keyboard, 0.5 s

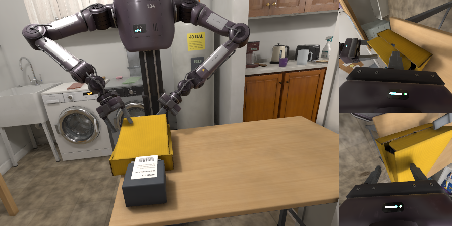R -243 332 775, 42 88 -19, 90 -44 -5, 83. L -93 345 853, -71 58 -39, 66 74 -10, 0. Base. Camera 436, -3 35 94, 100 8 0

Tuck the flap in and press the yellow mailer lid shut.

R> f8 w1 x1 L> f7
